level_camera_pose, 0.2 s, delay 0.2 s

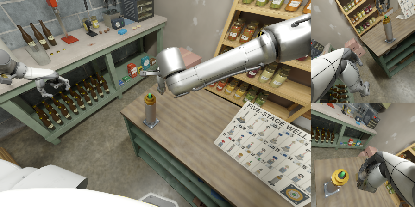R 29 431 461, 0 100 1, 0 -1 100, 31, tips 15 26 134, 26 73 135, 6 73 136, -12 47 60. L -464 456 455, 5 100 -6, -73 0 -69, 37, tips 13 -14 128, 16 -88 129, 7 -47 80, -11 -43 71. Base. Camera 708, 0 76 65, 100 0 0
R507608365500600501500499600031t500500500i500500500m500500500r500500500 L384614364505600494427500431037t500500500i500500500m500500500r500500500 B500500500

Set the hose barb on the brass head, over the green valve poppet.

R494605363500600500476499597017t500523494i498489497m500488496 Lr500500499
